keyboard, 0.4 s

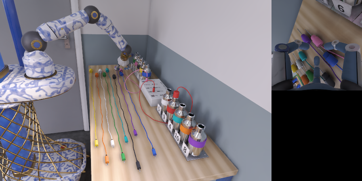R -90 508 1348, -17 76 62, 23 65 -73, 44, tips 0 -30 133, 26 15 133, -26 15 133. Base. Camera 559, 3 47 88, 100 -6 0

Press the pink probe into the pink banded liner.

> f5 w1 e2 j1
